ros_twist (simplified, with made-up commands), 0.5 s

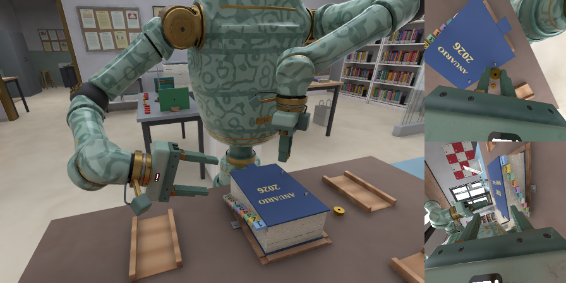R 347 -275 155, 8 95 -31, -3 -31 -95, 65. L 323 -53 147, 1 0 -100, -59 81 -1, 22. Base. Camera 713 -401 403, -86 33 -40, 37 93 -3

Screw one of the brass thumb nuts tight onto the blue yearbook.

right_twist: {linear: {x: 0.000, y: 0.000, z: 0.000}, angular: {x: 0.00, y: 0.00, z: 0.00}}
right_gripper: {position: 0.065}
left_twist: {linear: {x: 0.005, y: 0.000, z: -0.064}, angular: {x: 0.00, y: 0.00, z: 0.00}}
left_gripper: {position: 0.012}
cmd_vel: {linear: {x: 0.000, y: 0.000}, angular: {z: 0.000}}
